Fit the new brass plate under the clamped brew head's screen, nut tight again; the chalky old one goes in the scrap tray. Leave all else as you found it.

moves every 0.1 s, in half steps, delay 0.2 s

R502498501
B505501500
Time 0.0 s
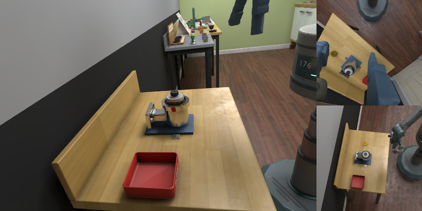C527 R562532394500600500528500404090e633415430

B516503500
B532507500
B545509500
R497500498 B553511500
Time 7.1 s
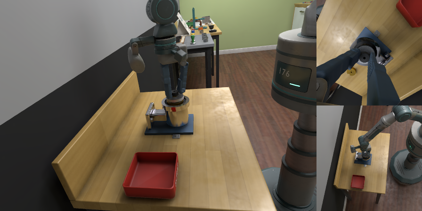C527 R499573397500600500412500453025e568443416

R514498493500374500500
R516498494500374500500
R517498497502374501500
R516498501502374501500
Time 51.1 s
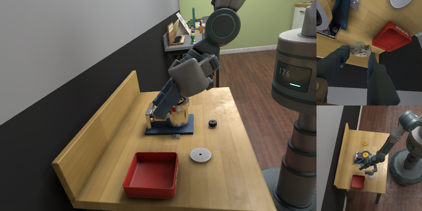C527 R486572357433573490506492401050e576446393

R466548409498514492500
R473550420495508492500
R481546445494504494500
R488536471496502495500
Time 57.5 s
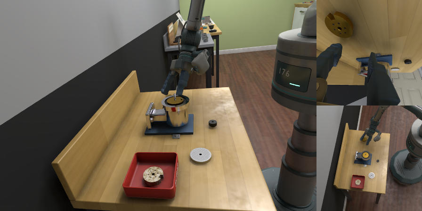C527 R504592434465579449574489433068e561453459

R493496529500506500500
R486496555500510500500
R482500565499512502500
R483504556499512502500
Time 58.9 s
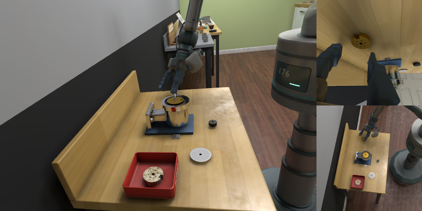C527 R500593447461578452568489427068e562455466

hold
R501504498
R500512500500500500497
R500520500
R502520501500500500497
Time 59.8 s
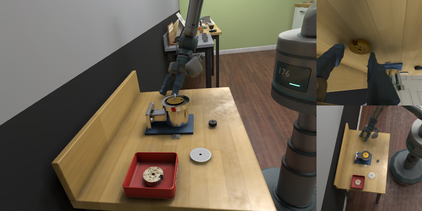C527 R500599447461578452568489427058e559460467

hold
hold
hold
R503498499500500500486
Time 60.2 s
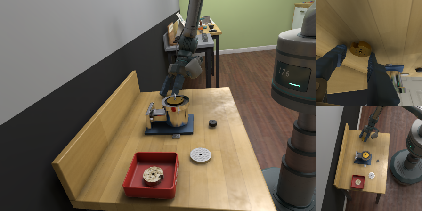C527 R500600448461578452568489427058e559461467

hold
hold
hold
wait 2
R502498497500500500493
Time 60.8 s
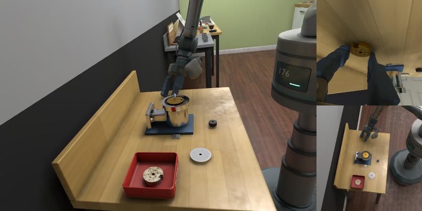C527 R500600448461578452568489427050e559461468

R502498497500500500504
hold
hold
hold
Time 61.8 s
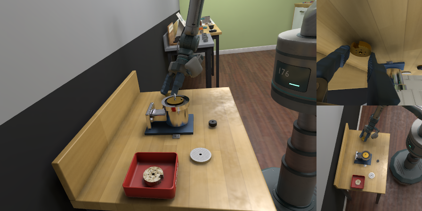C527 R499594446455577455563491423050e562453463

R492442440505554510500
R488452445505558508500
R489456447503560507500
R491458448503560507500
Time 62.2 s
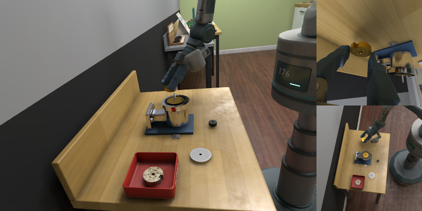C527 R498581433436573476533497406050e566442443

R492460450501560506500
R495464449498560506500
R495462446495558504500
R495464442493556503500
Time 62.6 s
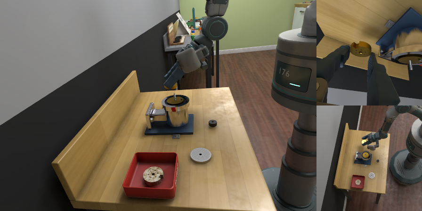C527 R496573422430571505492498400050e572437422

R496462437490554501500
R499468428488548497500
R503474418486542493500
R507492428488530490500
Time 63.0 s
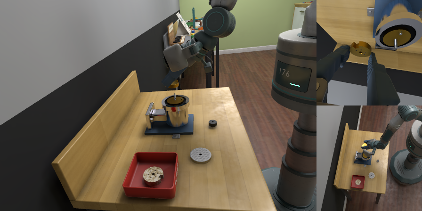C527 R494567410435571527455493411050e577436407

R506508451490516489500
R503512478493506493500
hold
R503498502
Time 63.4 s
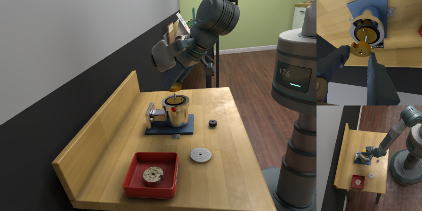C527 R495566396446578532439490421050e578438401

hold
hold
R502498501500502500500
R500500500500504500500
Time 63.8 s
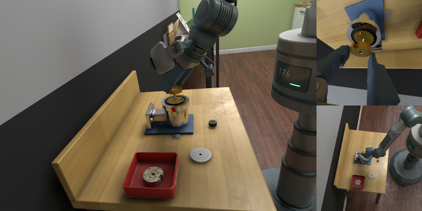C527 R495567396446578531439489421050e578438401

R501504498
R500506500502502501500
R502508501
R503510502
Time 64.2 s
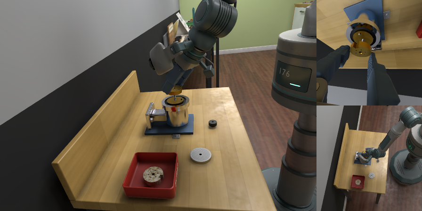C527 R495568395447578532438489423050e578439400

R503514502
R503518502
R502518501
R502516501
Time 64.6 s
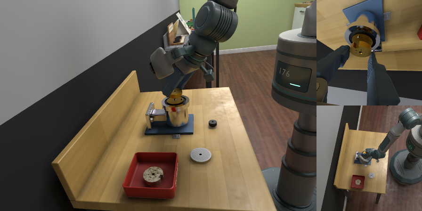C527 R495571395446578533438489423050e576442399

R503512502
R503506502
R502500501
hold
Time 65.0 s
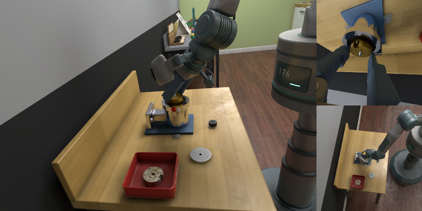C527 R495574395446578533437489423050e575444399

hold
R502500501500500500510
hold
hold
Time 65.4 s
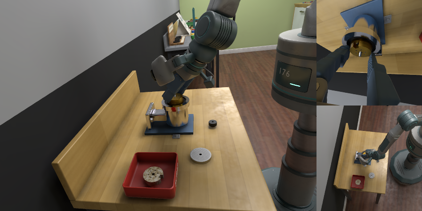C527 R495574395446578533437489423050e574444399

hold
hold
hold
hold
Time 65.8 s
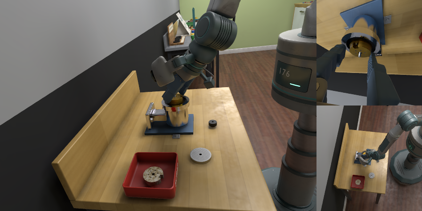C527 R495575395446578533437489423060e574444398

hold
hold
hold
R501498506
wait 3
R500472500
R502448494500498500500
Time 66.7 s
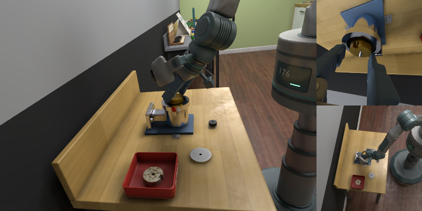C527 R494575396446578533437489423060e574444399

R509442475498488499500
R520460451498472496500
R532486418497452493500
R541508393495436492509
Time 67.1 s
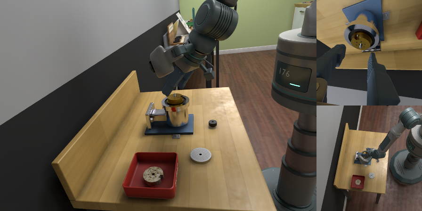C527 R495566392445578529442489419060e580437400

R544524393497432493500
R539530404498434496500
R536534416497438498509
R534538429496444499500
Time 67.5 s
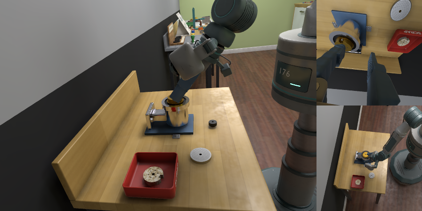C527 R503568372441581504480490403069e584436397

R532538437494450501500
R531542441494452501500
R529554440494450506500
R532574440493448507500
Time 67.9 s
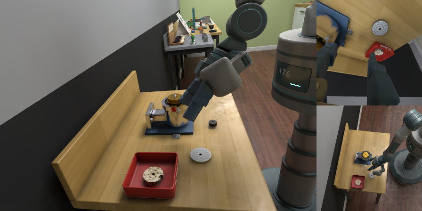C527 R509576357444581481518489402077e581440394

R529578452494454506500
R518566473495468504500
R509540494495484504500
R504516501
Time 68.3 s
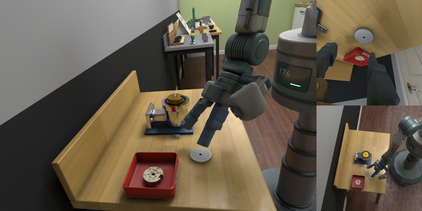C527 R514591347450578462549489413077e573452389

hold
hold
hold
hold
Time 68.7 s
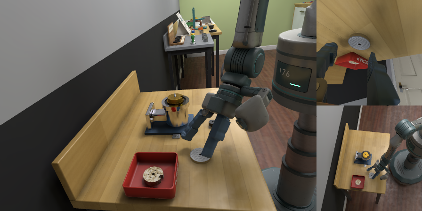C527 R515594346450576458552488416077e572454389

hold
R499496502
hold
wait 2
R501504503500500500497
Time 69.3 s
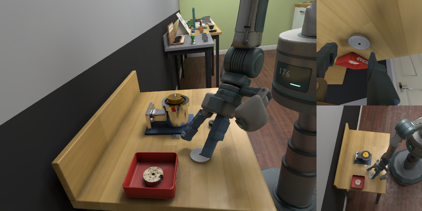C527 R515594346451576458552488416077e572454389

R501512503500500500495
R501516503
R502518504
R502514504
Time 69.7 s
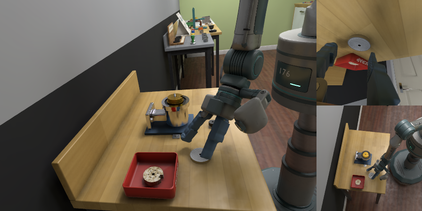C527 R514597346451576459552488416072e571456389

R502512504500500500494
R499506504
R498504506
R498500506
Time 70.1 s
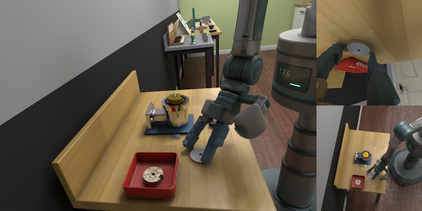C527 R515600347451577459552488416066e569459388

hold
hold
R501498503500500500486
hold
R501498503
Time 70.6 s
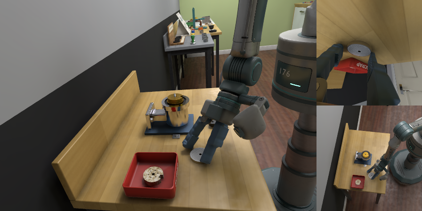C527 R514600347450577459552489416065e569459388

hold
hold
R502498501498500499494
hold
hold
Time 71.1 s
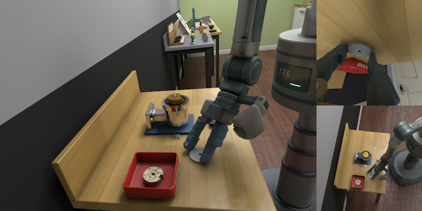C527 R514600347450577459552489416056e569459388

R501472506
R497442515498502499500
R488412537500506500500
R481398562500512500500
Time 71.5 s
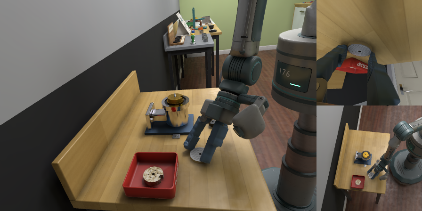C527 R514597348451576459552488416056e571455391

R474396583500516500500
R469402595500518500500
R464414603500520500500
R463424607500522500500
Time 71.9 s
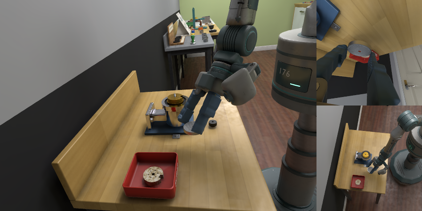C527 R510577361447577463545488411056e577438404

R463444607502522501500
R466466600502520501500
R476500573502514501500
R487522542502508501500
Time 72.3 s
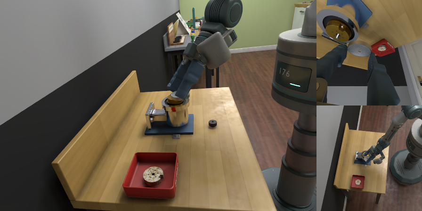C527 R502564382443576471531488406056e581430416

R496522517502504501500
hold
hold
hold
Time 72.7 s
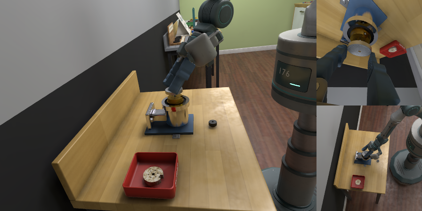C527 R499567390441577474526488404056e578432418

hold
hold
R501498498
R504498498
hold
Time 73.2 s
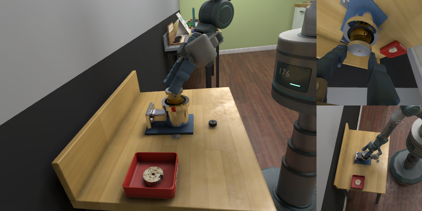C527 R500567390441577475526488404056e578432418

R503498499
hold
hold
R504502505
R503508509
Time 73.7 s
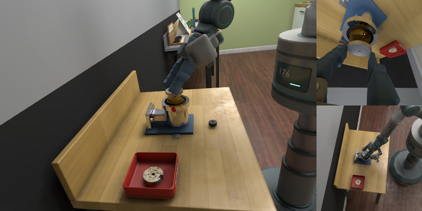C527 R500567390441577474526488404056e578432418

R503512509
R502514504
R502512501
R502512501
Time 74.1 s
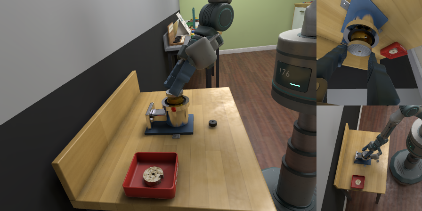C527 R500570391441577474526488404056e576433418

R502512501
R503512499
R503508499
hold
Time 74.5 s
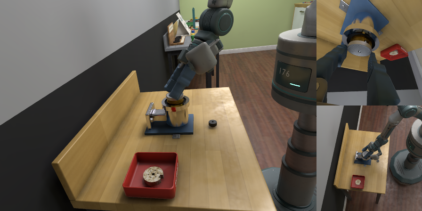C527 R500573391441577474526488404056e574436418

R502500501
hold
hold
R502500501498500499511
hold
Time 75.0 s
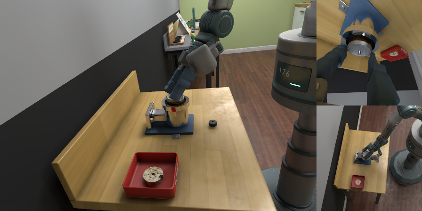C527 R500573391441577475526489404056e574436417

hold
R502498501
hold
hold
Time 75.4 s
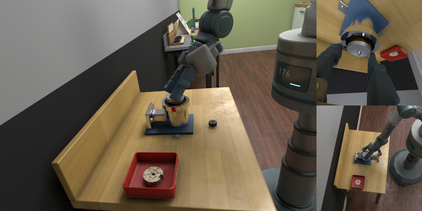C527 R500574391441577474526488404067e573436418

hold
hold
R503496502
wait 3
R503476499
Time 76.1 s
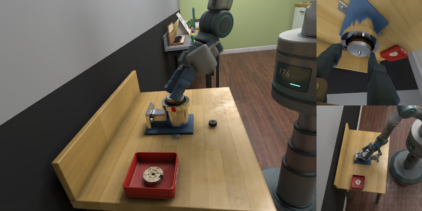C527 R500573391441577474526488404067e574436418

R508458495502498501500
R528452494512488500500
R552464493525476498486
R581480493540456493500
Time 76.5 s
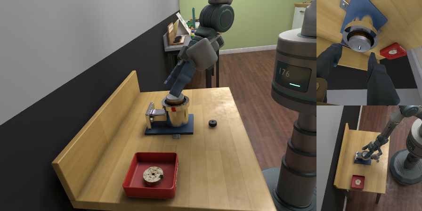C527 R502567390442577475529491405067e579431418

R604500494552438486478
R609526497555426481500
R597544499551424476500
R570556503542432475500
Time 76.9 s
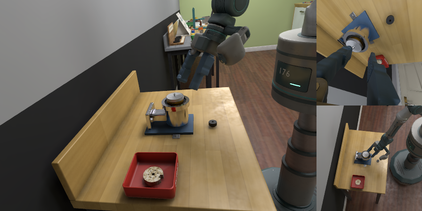C527 R521567389457588482564516425045e588424416

R549556506534442477500
R542556506527448477500
R536566504525444473500
R529580507522438469500
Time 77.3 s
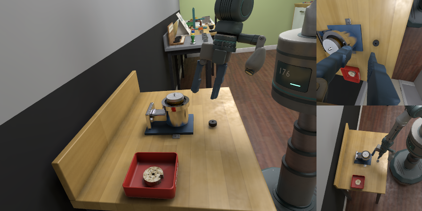C527 R532578390478597492592518464045e583429411

R518576509518446473500
R509558508509464479500
R504530505503482488500
R502510504
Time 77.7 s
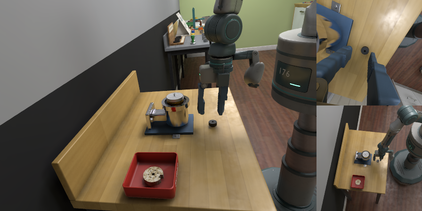C527 R536593391498600499600502501045e573441406

hold
hold
R499506502501500503497
R497516501501500503495
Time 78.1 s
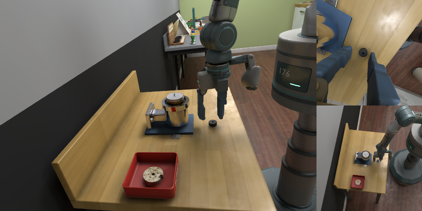C527 R536595391501600500600499503045e571443406

R497522501
R499522502500500500496
R501520503
R502516501500500500496
